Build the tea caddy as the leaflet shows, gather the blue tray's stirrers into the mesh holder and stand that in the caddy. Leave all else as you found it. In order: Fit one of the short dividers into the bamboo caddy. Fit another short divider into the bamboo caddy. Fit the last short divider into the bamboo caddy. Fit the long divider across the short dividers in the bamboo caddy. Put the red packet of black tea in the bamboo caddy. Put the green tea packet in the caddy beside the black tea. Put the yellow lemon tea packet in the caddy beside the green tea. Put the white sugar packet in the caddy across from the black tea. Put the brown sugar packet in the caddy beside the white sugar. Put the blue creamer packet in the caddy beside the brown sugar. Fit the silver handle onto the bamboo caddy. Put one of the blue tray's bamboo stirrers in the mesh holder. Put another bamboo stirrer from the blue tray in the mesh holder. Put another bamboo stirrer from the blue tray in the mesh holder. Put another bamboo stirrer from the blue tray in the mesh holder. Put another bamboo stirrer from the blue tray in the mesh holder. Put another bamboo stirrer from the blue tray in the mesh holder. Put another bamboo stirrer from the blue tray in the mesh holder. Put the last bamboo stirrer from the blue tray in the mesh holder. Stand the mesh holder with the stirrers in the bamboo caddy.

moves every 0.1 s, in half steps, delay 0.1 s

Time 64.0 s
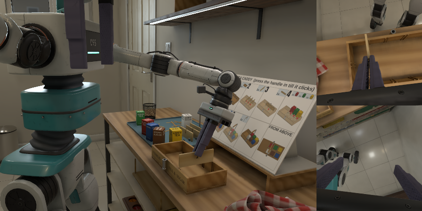C512 R472504365500600500488500401128e416471327 L534582445460590483462500593004e505510505

L500516500
L499518498
L499524498
L500532500
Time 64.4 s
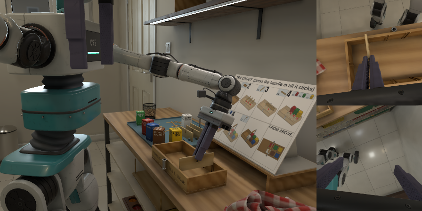C512 R471504365500600500488500401128e416471327 L534587445460590484462500593004e504512503

L500536500
L500534500
L499526498
L499520498
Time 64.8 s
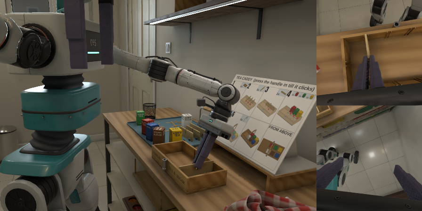C512 R472504365500600500488500401128e416471327 L534593445460590483462500593004e503515501

hold
L500504500
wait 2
L500502500500500500518
L500500500
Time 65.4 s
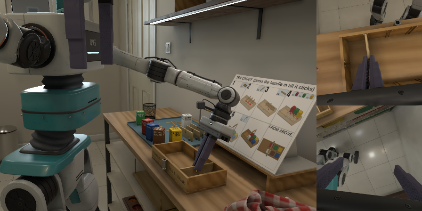C512 R471504365500600500488500401128e416471327 L534595445460590483462500593004e502516499

hold
hold
hold
hold
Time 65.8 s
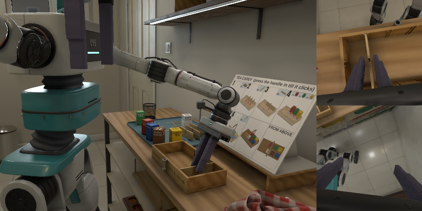C512 R471504365500600500488500401128e416471327 L534595445460590483462500593022e502516499

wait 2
L500484500e508486512
L500464500500498500504
L501446502502492499500
L501430504502486496500
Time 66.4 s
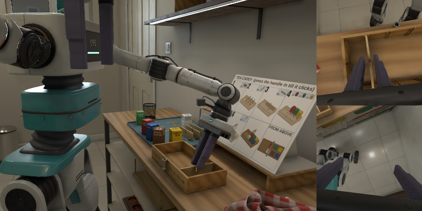C512 R472504365500600500488500401128e416471327 L534591445460590483462500592022e504513502

L498420518503478493500
L493416533503470493500e514452608
L490424554503466493500e506454614
L489436570506464494500e495458611
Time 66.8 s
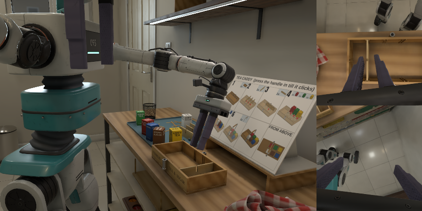C512 R472504365500600500488500401128e416471327 L533574449468592479447501585026e508504521

L489450581507464496500
L490462590507466496500
L496474596507466496500
L498482599509466496500e465480588
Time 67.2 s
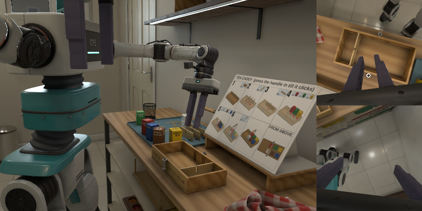C512 R472504365500600500488500401128e416471327 L531562466480595476426501567026e504497546

L498488599509466496500e459480580
L501492600509466496500e454484576
L504498600511466498500
L505502602509466499500
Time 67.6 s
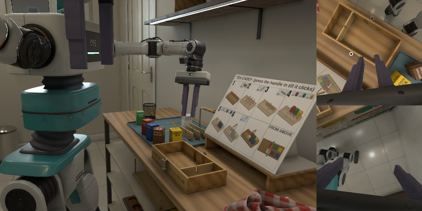C512 R471504365500600500488500401128e416471327 L531559489490597478411501545026e495493565

L506506604511468498500
L507510601511468498500
L508516600512466499500e455498541
L510522599510466501500e460498534
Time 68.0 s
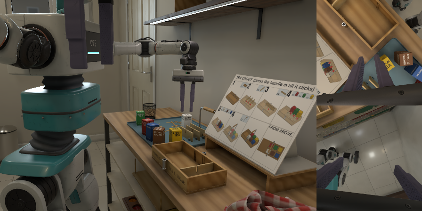C512 R471504365500600500488500401128e416471327 L532560511497599483402501520026e483493578

L513528597510466501500e462502530
L512536595512466499500
L511546589512466499500
L511558582510466501500
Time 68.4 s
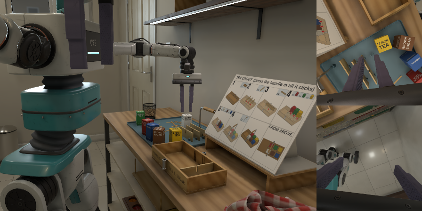C512 R471504365500600500488500401128e416471327 L535566533500600490400500493026e475493585

L510568565509466503500
L508572548509468503500
L505560526508478502500
L503542512504486499500
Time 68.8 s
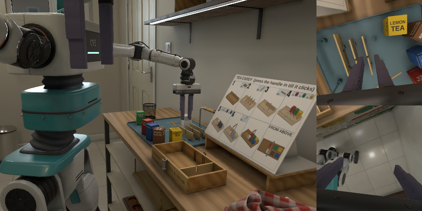C512 R472504365500600500488500401128e416471327 L537581548500600498405499468026e473497586

L501522504502492499500
hold
L499500498
hold
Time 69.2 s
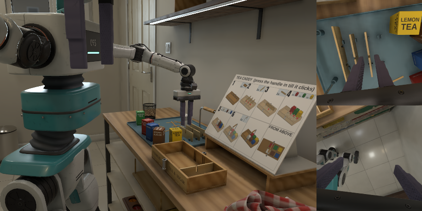C512 R471504365500600500488500401128e416471327 L537587550500600500408500461026e474499585

L500502500
L501514502
L501528502
L501534502
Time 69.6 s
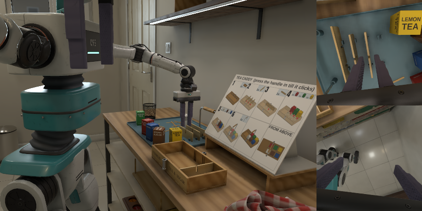C512 R471504365500600500488500401128e416471327 L537589550500600500408500461026e474499585

L501532502e510502493
L500528500e510500493
L500520500e507504496
L498512501e503504498
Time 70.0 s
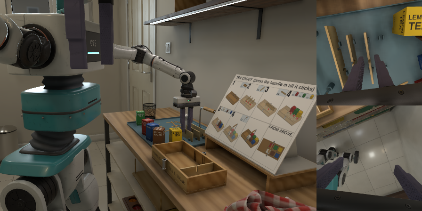C512 R471504365500600500488500401128e416471327 L537596550500600500408500461026e476501584

L500504500e502502499
Le502500499
L500500500500500500474
hold
hold
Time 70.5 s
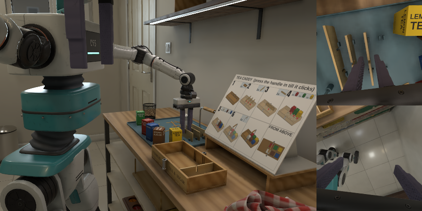C512 R471504365500600500488500401128e416471327 L537597550500600500408500461026e476501584

hold
hold
hold
hold
hold
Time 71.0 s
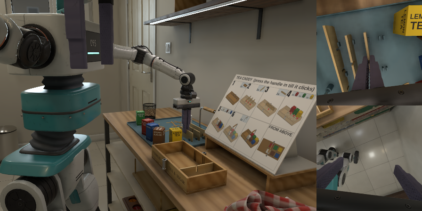C512 R471504365500600500488500401128e416471327 L537597550500600500408500461004e476501584

L500484500
L500464500
L500446500
L499432498500496500500
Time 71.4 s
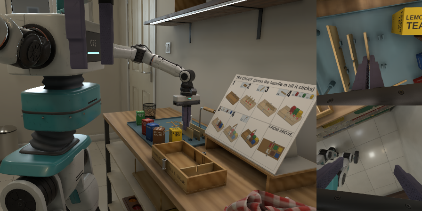C512 R472504365500600500488500401128e416471327 L537591550500600500408500461004e475500585

L497420492500482500500
L493412483501470502500
L486416468501466502500
L482424452500466500500
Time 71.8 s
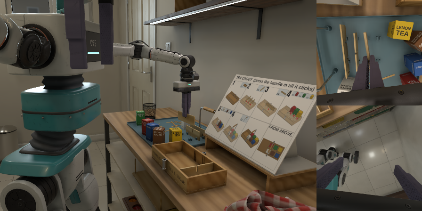C512 R471504365500600500488500401128e416471327 L536573547500600500415500447004e473495586

L480436437498466501500
L479448425499464503500
L483460416501464502500e536480474
L485470412500464500500e540482469
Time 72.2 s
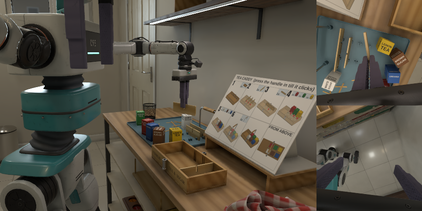C512 R471504365500600500488500401128e416471327 L532560533500600500433500426004e475492584

L485478409498464501500e544484461
L489486407498466501500
L491492407498466501500
R500500500 L493496406499464498500
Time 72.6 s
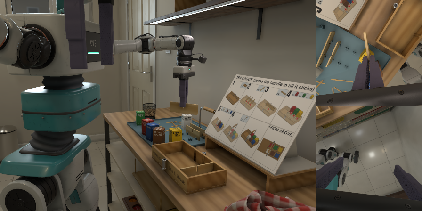C512 R471504365500600500488500401128e416471327 L529555512500600501454501411004e486488576

L495502405499464498500
L497506404498464501500
L500512406498464501500e544496428
L501520408499464498500
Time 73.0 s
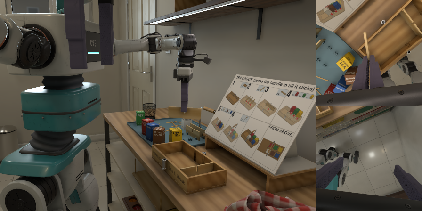C512 R471504365500600500488500401128e416471327 L528556491500600500481500402004e497488562

L501526411499464498500
L503534414499466498500
L505546420499466498500
L505558427499464498500
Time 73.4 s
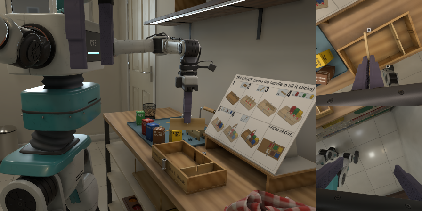C512 R471504365500600500488500401128e416471327 L528564469500600501511501401004e506491540

L506568443497466499500e513528443
L505572461497470499500
L503560479499476498500
L502542492499484498500
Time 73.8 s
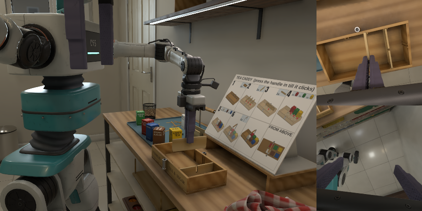C512 R471504365500600500488500401128e416471327 L529578460500600501532501405004e508496531

L501520497500492500500
L500506500
hold
hold
L496504501
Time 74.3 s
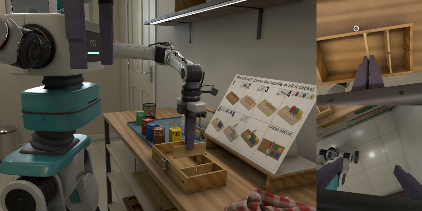C512 R471504365500600500488500401128e416471327 L529582459500600501537501407004e508499529

L493508500500498500500
L494512499
L499514498
L500516500
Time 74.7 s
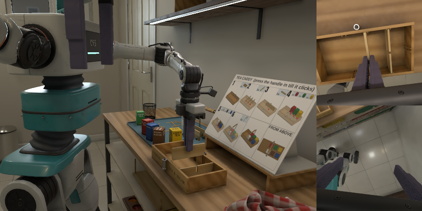C512 R471504365500600500488500401128e416471327 L528584459500600501538500408004e508500529

L500518500
L500524500
L501532502
L501536502
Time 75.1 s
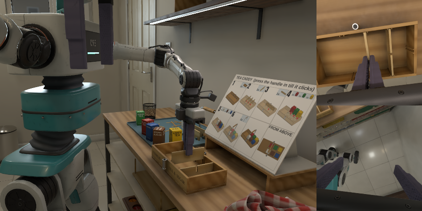C512 R471504365500600500488500401128e416471327 L528589459500600501538501408004e507504528

L501534502
L502526499
L502518499
L501510502
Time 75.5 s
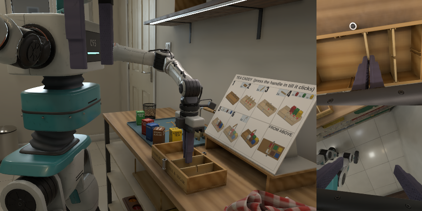C512 R471504365500600500488500401128e416471327 L528595459500600501538501408004e507507528

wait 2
L500502500500500500518
hold
L500500500
hold
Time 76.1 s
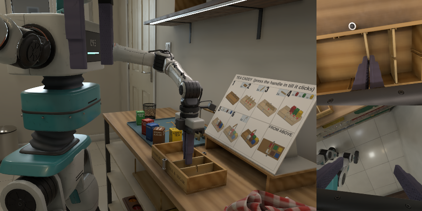C512 R471504365500600500488500401128e416471327 L528596459500600500538500407004e507507528

hold
hold
hold
hold
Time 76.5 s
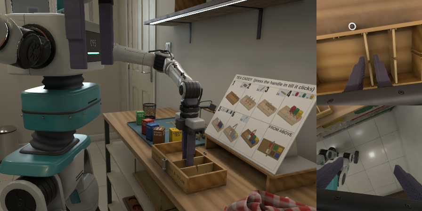C512 R471504365500600500488500401128e416471327 L528596459500600500538500408022e507507528

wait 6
L500484500
L500464500500502500504e503472505
L501442502500508500500
L503426508500516500500
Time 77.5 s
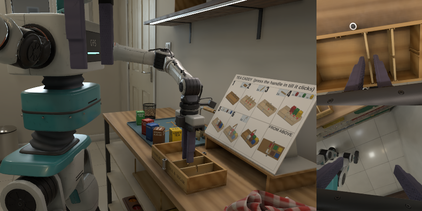C512 R471504365500600500488500401128e416471327 L528592459500600500537500407022e507505528

L507416524500526500500
L513412544500534500500
L517420563501536502500
L521434575501538502500
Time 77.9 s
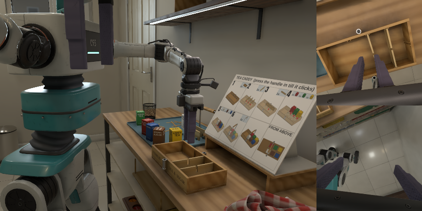C512 R471504365500600500488500401128e416471327 L530574465501600500519500402026e507495536

L523448586501538502500e479470566
L523458593500536500500e474478570
L522468598500536500500e468486574
L523476600501538502500e466492568
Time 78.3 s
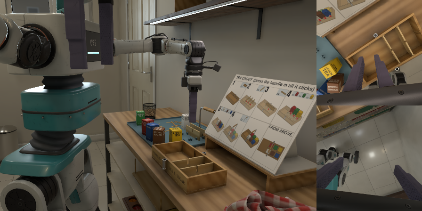C512 R471504365500600500488500401128e416471327 L535561483500600500491500400026e502489551

L522482603501538502500e464494562
L521488604502538499500
L521496604502538499500
L520502602503538501500
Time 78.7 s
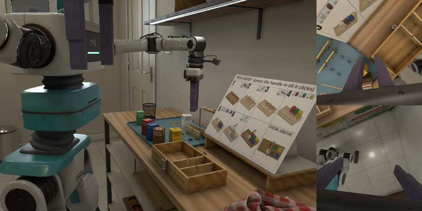C512 R471504365500600500488500401128e416471327 L540557509500600500459500409026e491488569

L518512603501536502500
L515518603500538500500
L514530601502538499500e464508536
L513540597502538499500e469510530
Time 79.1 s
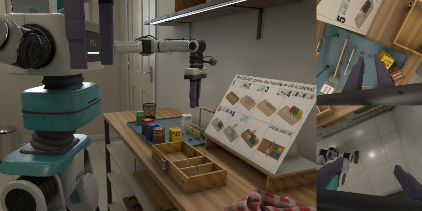C512 R471504365500600500488500401128e416471327 L543559529500600499438499422026e485491577

L511556586500538500500e473516520
L508572574500538500500
L505582554502536499500
L503582534502532499500
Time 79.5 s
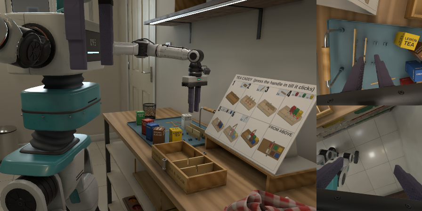C512 R471504365500600500488500401128e416471327 L546571549499600499418499443026e479494582

L502568518502526499500
L501546504501518497500
L500522500
L500506500500502500500
